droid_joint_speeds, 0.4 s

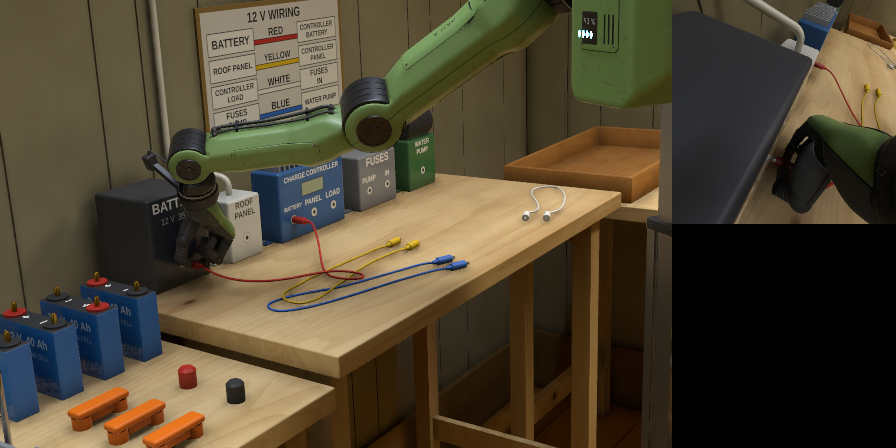R joints 40 31 40 -87 134, 534 -538 29, 39 -6 -92, -81 -50 -31, 1, tips 19 35 105, 19 57 108, 6 45 62, -10 43 55. Torso joints 787. Base. Camera 880 1003 530, -35 -90 -27, -92 38 -6

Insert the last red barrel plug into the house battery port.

[0.04, 0.01, -0.07, 0.07, 0.00, 1.00, 0.002, 0.022, -0.013, 0.005, -0.021, -0.019, 0.000, 0.000, 0.002, 0.001, -0.001, 0.002, 0.000, 0.000, 0.000, 0.000]
